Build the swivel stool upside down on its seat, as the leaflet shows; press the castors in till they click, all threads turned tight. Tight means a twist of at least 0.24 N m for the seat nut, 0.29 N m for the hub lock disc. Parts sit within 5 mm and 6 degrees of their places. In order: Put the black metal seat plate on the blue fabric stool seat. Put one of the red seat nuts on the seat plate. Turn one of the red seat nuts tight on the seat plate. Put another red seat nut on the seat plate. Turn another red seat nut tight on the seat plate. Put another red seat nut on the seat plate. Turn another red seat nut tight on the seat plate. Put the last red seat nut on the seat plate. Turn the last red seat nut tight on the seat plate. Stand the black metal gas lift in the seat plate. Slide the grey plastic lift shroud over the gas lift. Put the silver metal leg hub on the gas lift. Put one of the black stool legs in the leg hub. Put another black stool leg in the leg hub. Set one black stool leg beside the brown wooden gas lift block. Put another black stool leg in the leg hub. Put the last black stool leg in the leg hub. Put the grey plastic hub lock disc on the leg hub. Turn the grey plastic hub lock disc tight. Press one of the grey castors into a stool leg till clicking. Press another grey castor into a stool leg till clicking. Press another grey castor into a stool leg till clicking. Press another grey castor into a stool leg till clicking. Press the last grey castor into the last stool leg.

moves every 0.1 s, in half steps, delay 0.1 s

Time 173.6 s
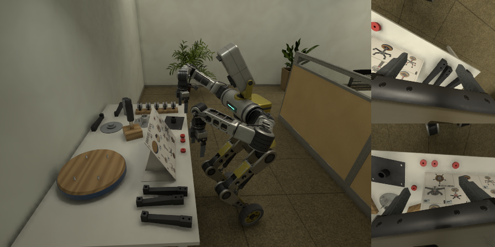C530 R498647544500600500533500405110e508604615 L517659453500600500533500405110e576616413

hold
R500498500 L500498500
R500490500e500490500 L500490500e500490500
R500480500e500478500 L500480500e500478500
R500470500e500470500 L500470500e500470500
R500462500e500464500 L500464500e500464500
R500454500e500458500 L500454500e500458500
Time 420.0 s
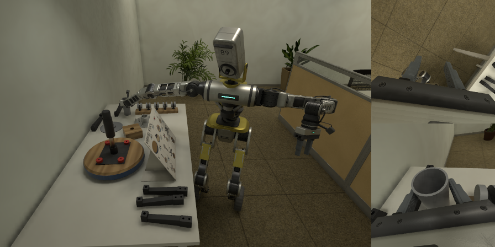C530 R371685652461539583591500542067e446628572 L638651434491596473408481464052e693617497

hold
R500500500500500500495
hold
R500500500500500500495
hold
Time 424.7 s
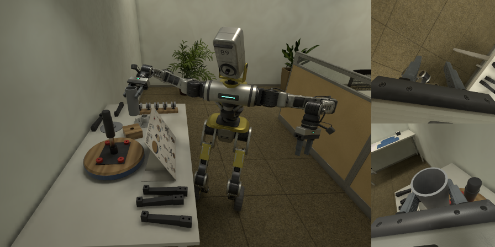C530 R429605493470539413405500533058e466612604 L638651434491596473408481464052e693617497

R465446494502500506500
R450430490503500508500
R442430488503500508500
R432448488502500506500
R421474486502502506500
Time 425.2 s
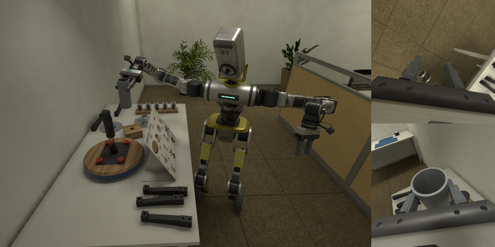C530 R419592491469540414405495532058e457610595 L638651434491596473408481464052e693617497

R420496484502502506500
R428512486502500506500
R440518489500500507500
R454520492502502506500
R471524496
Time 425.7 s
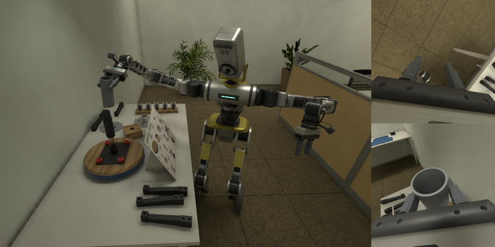C530 R400591487467539414406489532058e450609585 L638651434491596473408481464052e693617497

R487530499
R497530502e506508513
R501532502
R504540499
R509550496
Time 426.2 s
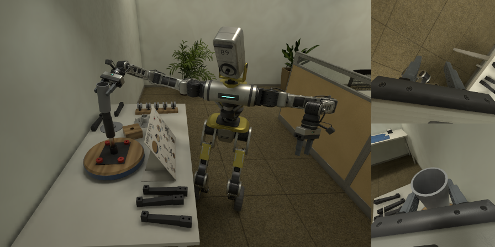C530 R395599486465539415406488533058e451610586 L638651434491596473408481464052e693617497

R509546496
R506534498
R501524502
R497520502499500498500
R496512501
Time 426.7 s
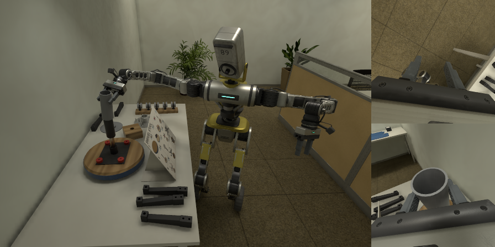C530 R397610486465539415406488533058e454610590 L638651434491596473408481464052e693617497

R498504501
hold
hold
R497500499499500498500
R489506502497500492500
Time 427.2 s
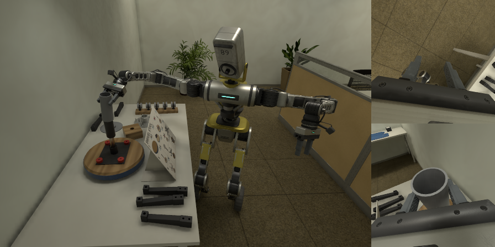C530 R396611486465539415406489533058e454610591 L638651434491596473408481464052e693617497

R484512506496500486500
R483522507496500486500
R486532504496500491500
R492558503497500495500
R497584502
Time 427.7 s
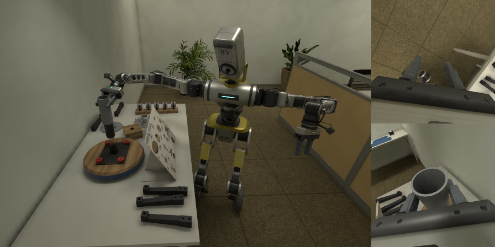C530 R393618487469539413406499533058e453611590 L638651434491596473408481464052e693617498

R500596500
R500598500
R501600502
R501598502e499532496
R500590500
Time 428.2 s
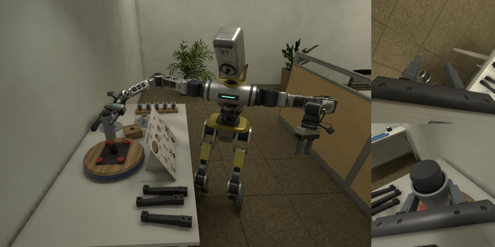C530 R393645487470539413406500533058e454614591 L638651434491596473408481464052e693617497

R500580500
R501568502
R500556500
R500544500
R500536500
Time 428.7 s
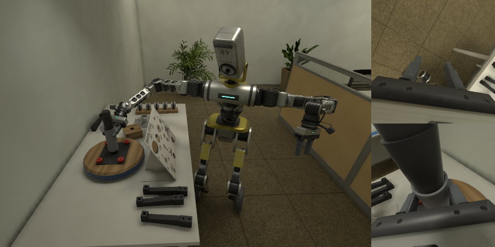C530 R393664487470539413406500533058e454623589 L638651434491596473409481464052e693617497

R501530502
R501522502
R500512500
R500504500502500499500
hold
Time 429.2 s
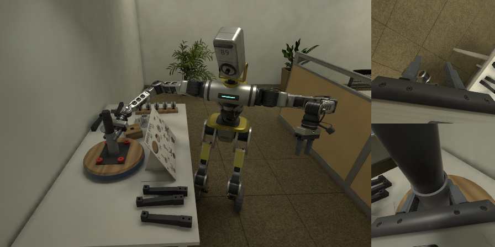C530 R393669487469539413406500533058e454627588 L638651434491596473409481464052e693617497

hold
R501504502500500500524
hold
R500502500
hold
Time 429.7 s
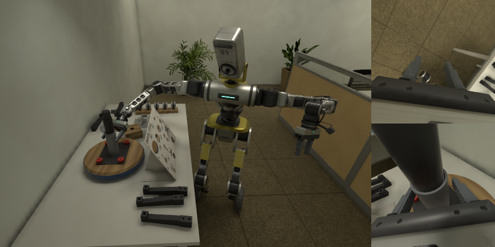C530 R393670487469539413406500533082e454627588 L638651434491596473408481464052e693617497

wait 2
R511486531
R518474563
R502482583
R477500580502502499500
R449522568503522498500
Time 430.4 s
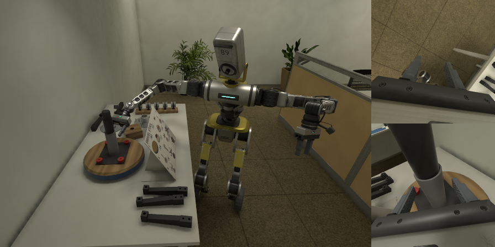C530 R394666499469539413406500533082e460627596 L638651434491596473409481464052e693617497

R430536554506546498500
R430542549507554496500
R434538549507554496500
R441534556507554496500
R451532564506554494500
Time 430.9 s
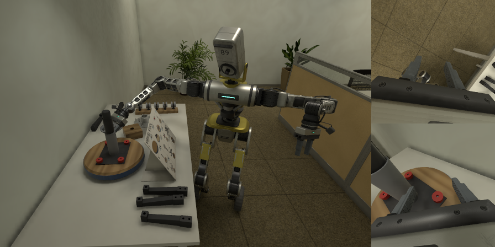C530 R377675515441545432424500565082e458620596 L638651434491596473408481464052e693617497

R461532574504556492500
R473530585504560492500
R487524593504562492500
R502516600505562489500e499482496
R516512600503562491500
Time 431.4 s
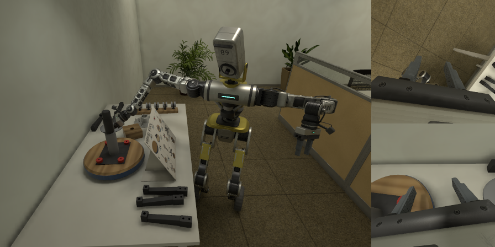C530 R368682536418551474470501595082e452606587 L638651434491596473408481464052e693617497

R531508597501562490500
R543504589501562490500
R551498584499562491500
R561496580496562491500
R566494574496562491500e513492516
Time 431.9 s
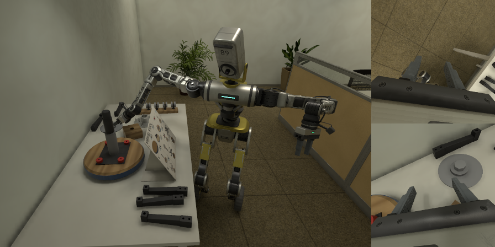C530 R377684562423559522527500596082e454601589 L638651434491596473409481464052e693617497

R572492568494562492500e514496517
R577490562493562493500e514496517
R579488558494562494500e514496517
R580490555494562494500e515498519
R582490554491564494500
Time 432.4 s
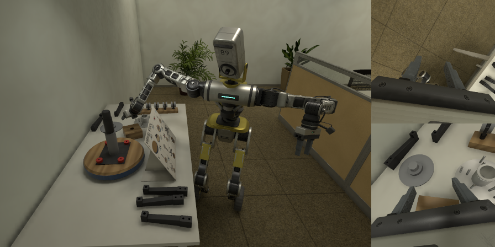C530 R397681580451566557576500565082e458599594 L638651434491596473408481464052e693617497

R582490551491564497500
R573498552492558498500
R556516559492548498500
R536524550494534499500
R517516525497516499500
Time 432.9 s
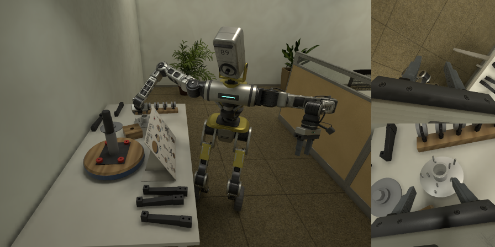C530 R418681595489572568599500516082e463598599 L638651434491596473408481464052e693617497

hold
hold
R497526528500502500496e498514501
R495554554
R494560557
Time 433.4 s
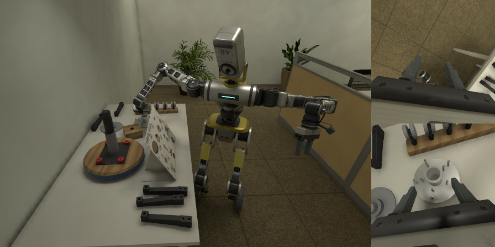C530 R420685601495573568600500508078e464599600 L638651434491596473409481464052e693617497

R496550548
R498542540
R499534532
R498520516
hold
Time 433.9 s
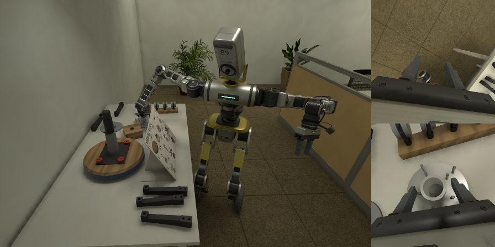C530 R419699614495573568600500508078e461602598 L638651434491596473409481464052e693617497

R500500500
hold
R500498500500500500460
R500498500500500500460
R500500500500500500460
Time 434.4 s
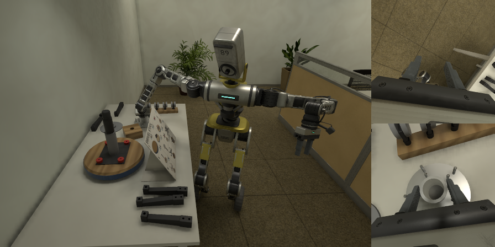C530 R419699614495573568600500508057e461603598 L638651434491596473408481464052e693617497

R500500500500500500490
R500500500500500500490
R500500500500500500490
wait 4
R499464498500496500500e521484517
R494430492500490500500e534468526
R480416470503478501500e528464517
R463420441503466501500e515470504
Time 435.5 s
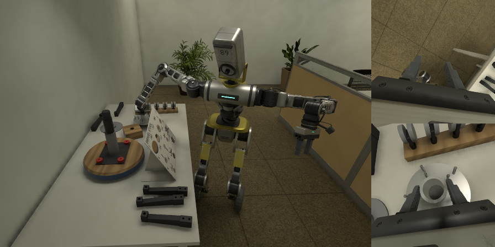C530 R418690613491574567599500514058e465599601 L638651434491596473408481464052e693617497

R454428427500460500500e510476501
R453432426501458502500e506480498
R455434422501460502500e502486496
R456438419500460500500
R457440418500458500500
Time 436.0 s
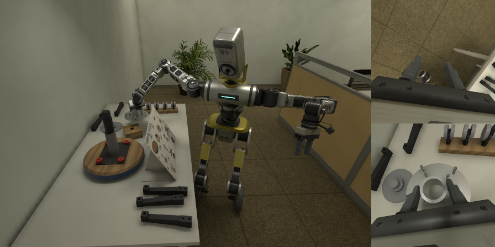C530 R405672592466573559587500550058e468593602 L638651434491596473408481464052e693617497

R459440414501458502500
R462444410501460502500e490500492
R465446408500460500500e487506492
R467450404498458501500e485506488
R472456401499458503500e480510484
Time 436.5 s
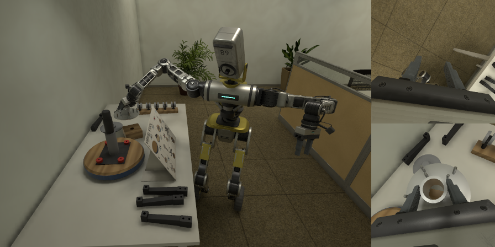C530 R395657568447574541561499579058e466592599 L638651434491596473408481464052e693617497

R479462396501460502500
R482466394500460500500
R487472394498460501500
R491478400498462501500
R497486437500476500500
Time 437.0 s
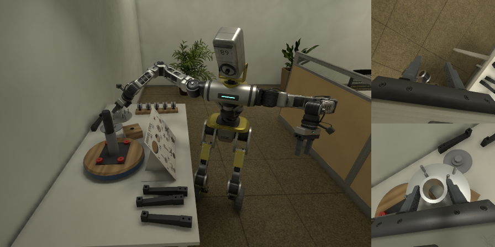C530 R389649539435574518526500597058e459595593 L638651434491596473408481464052e693617497

R500492478
hold
R501496502499500503500
hold
hold
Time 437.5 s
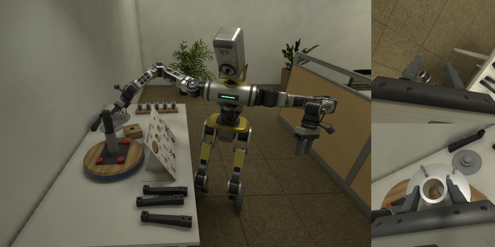C530 R389648534433573513519500598058e456596591 L638651434491596473408481464052e693617497

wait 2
R503492501 L500496500
R503478501e501488502 L500484500e500484500
R502462499e500472500 L502468499e500468500
R500450500e500462500 L503454501e499460498
R502448499e500460500 L501452502e499460498
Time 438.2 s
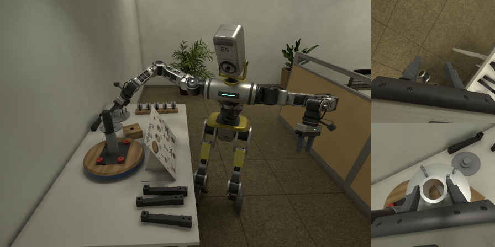C530 R389642534433573513519500598058e457593591 L638646434491596473409481464052e693614497

R503452501e500460500 L500456500e499458498
R503456501e500458500 L500462500e500458500
R500456500e500456500 L500460500e500458500
R500460500e499456498 L502464499e499458503
R503476501e499468498 L502480499e501466504
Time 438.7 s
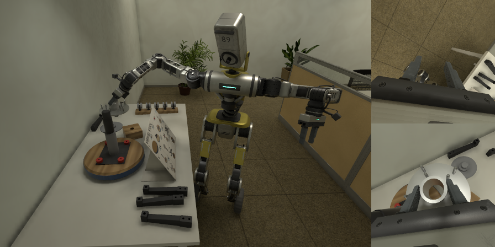C530 R389630534433573513519500598058e457582591 L638634434491596473408481464052e693602497

hold
R502496499
hold
hold
hold
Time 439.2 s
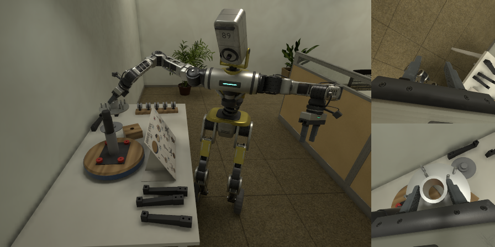C530 R389629534433573513519500598058e456578591 L638632434491596473408481464052e693598497

R540470499500488500500
R578444498500476500500
R594432500501472502500 L504500502
R591438492501470502500
R586444474500470500500e538496532
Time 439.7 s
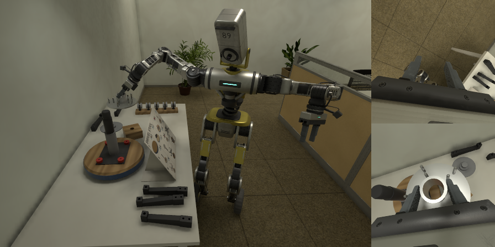C530 R405618533432573502502499600058e465573599 L638632434491596473408481464052e693598497

R580450451498470501500
R560466424499472503500
R540482401500472500500
R527494388500470500500
R519498396500472500500
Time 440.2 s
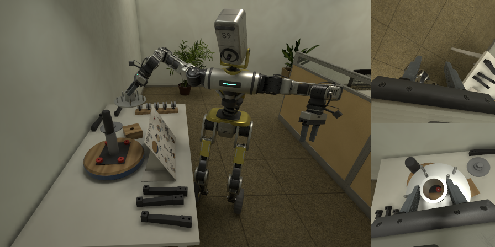C530 R421610515434574483475500597058e464573598 L638632434491596473408481464052e693598497

R511496437498482501500e459526457
R506496479
hold
hold
hold
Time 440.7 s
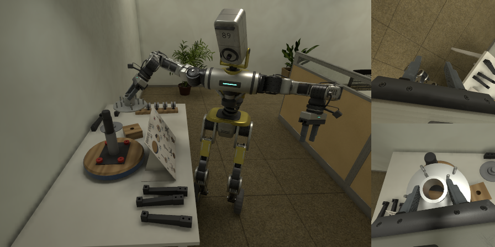C530 R423610503436573476464500593058e454578588 L638632434491596473408481464052e693598498

hold
R458494484
R417494469
R405498462
R415496466
R432492473
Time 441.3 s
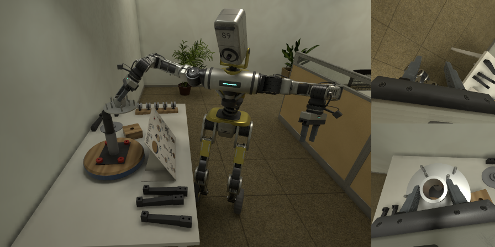C530 R409610498437574476464500593058e450581582 L638632434491596473408481464052e693598498

R444492477500500500500
R455494482
R466498484
R480504492
R493510497
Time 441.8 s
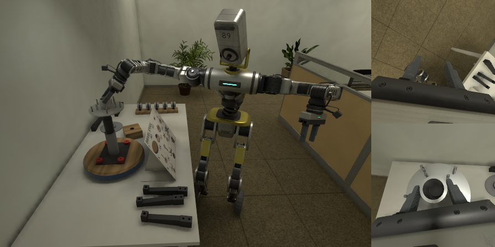C530 R394610492437574476464500593058e445588573 L638632434491596473408481464052e693598498

R498510501
R500506500
R503508501
R503510501
hold
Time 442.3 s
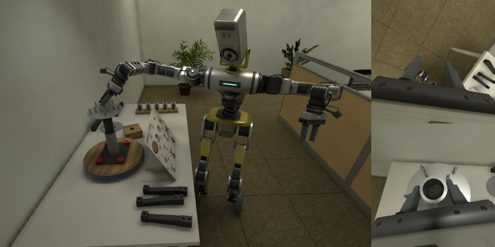C530 R392614491437574476464500593058e445588573 L638632434491596473408481464052e693598498

R501498502
hold
hold
R503512501
R503526501
R503530501
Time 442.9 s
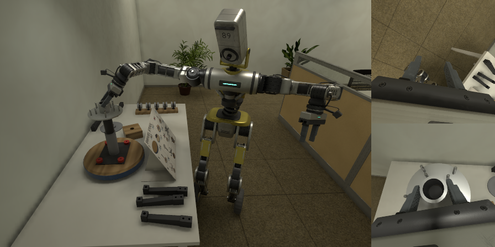C530 R392616491437574476464500593058e445587573 L638632434491596473408481464052e693598498

R503524501
R502518499
R501514502
R501506502
hold
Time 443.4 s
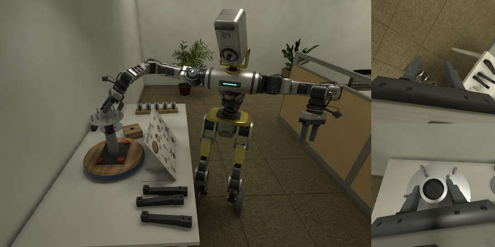C530 R392623491437574476464500593058e445587574 L638632434491596473408481464052e693598498

hold
R500502500500500500520
hold
hold
hold
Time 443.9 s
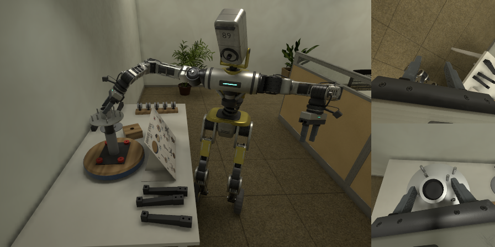C530 R392624491437573476464500593078e446586574 L638632434491596473408481464052e693598498

hold
hold
R524472508498504497500
R548444511493510493500
R559428494481524486500
R560432472473540477500
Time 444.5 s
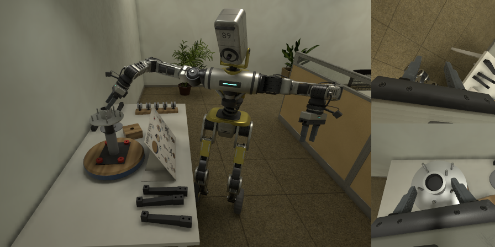C530 R399616493438575476470506595078e446585576 L638632434491596473409481464052e693598498

R566450451469548472500
R574468441468550473500
R579482435471552474500e485552380
R581490434472552476500e494510398
R578494436473550477500e498474425
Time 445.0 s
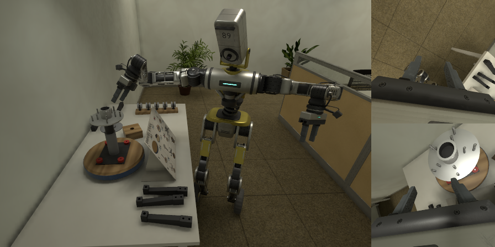C530 R419605478447582480519535592078e441600551 L638632434491596473408481464052e693598498

R574498441476546478500e500458442
R574498441476548478500e506454441 Le503496501
R579500438476552478500e513452433
R582502436477556477500e517464428
R581504434477556477500e522470428
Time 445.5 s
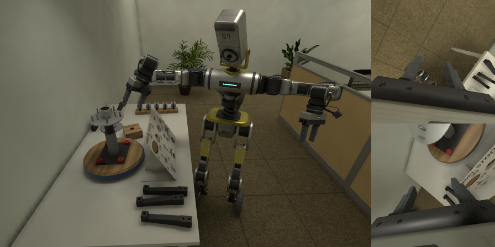C530 R440605461456588483565544562078e442590533 L638632434491596473408481464052e693598498

R581512434480556477500e527468429
R582518436480558477500e530470434
R579528438481558479500e532470443
R574540441482558481500e532472450
R568554447482560481500e529490454
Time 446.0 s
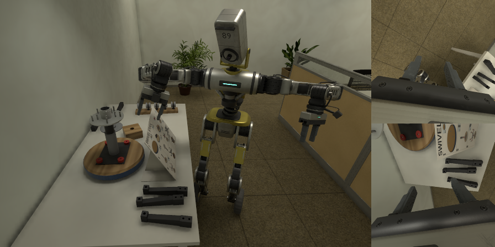C530 R462610444467594488593534510078e450582514 L638632434491596473408481464052e693597498

R560568453484560479500e527514453
R551582461487560480500
R541588468488560482500
R532594476491560482500
R527598482491560482500
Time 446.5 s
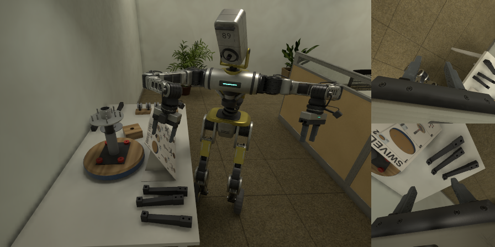C530 R477631433478597492587516453078e457586502 L638632434491596473408481464052e693598498

R520602487492562484500
R515602490493562483500
R514602493494562484500
R514600493497562485500
R514600493498562487500
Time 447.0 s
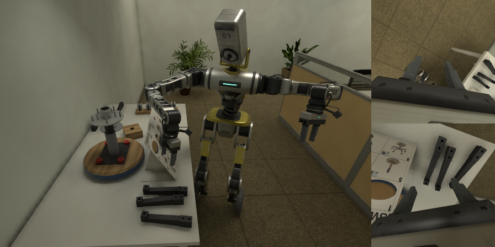C530 R482659430490599496547502411078e459601498 L638632434491596473408481464052e693598498

R513602491501562487500
R510604493501554487500
R509602496501544490500e523546494
R506570498499528496500
R502528499499512498500
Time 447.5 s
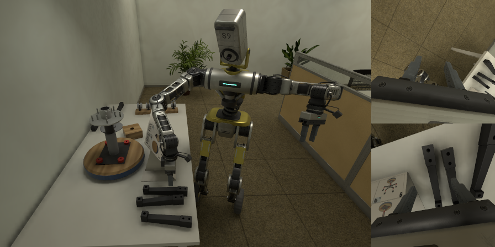C530 R485687428500600500498500400078e465616496 L638632434491596473408481464052e693598498

hold
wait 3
R500498500
hold
hold
R500538500500500500460
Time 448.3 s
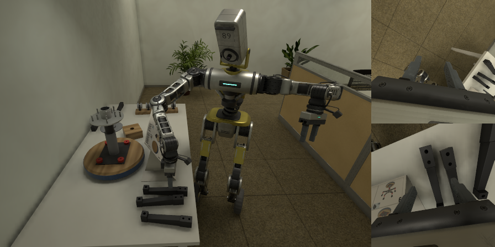C530 R485688428500600499496500400078e466618496 L638632434491596473408481464052e693598498

R500576500
R501584502
R500570500501498502500
R500558500
R500548500
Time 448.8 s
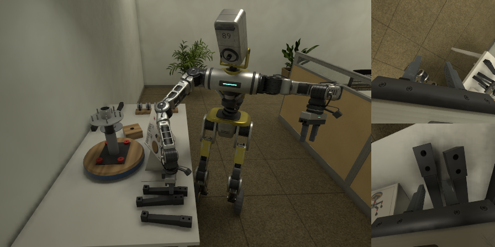C530 R485706428500600501496501400038e472625495 L638632434491596473408481464052e693598498

R498526501
R500508500
hold
R500500500
R500498500500500500462
hold
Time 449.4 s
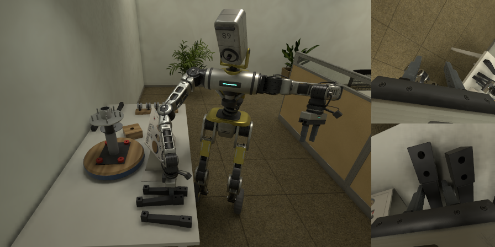C530 R485711428500600500497500400038e476628494 L638632434491596473408481464052e693598498

hold
hold
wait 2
R500468500
R500434500e466466506
R499412498e461454507
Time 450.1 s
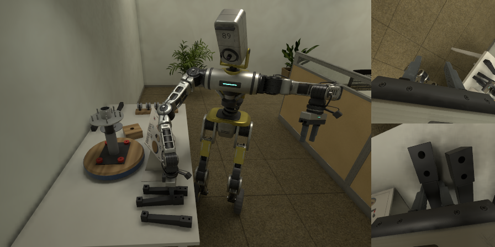C530 R485709428500600500497500400026e474627494 L638632434491596473408481464052e693598498

R500414500e468458507
R500444500
hold
hold
R500500500
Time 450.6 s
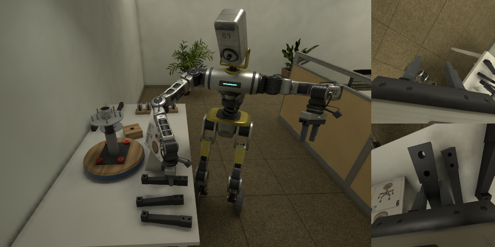C530 R485692428500600500496500400026e468619496 L638632434491596473408481464052e693597498

hold
hold
hold
R500500500
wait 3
B502500504
B509500517
R500500500 B519501534
R501500497 B529501549
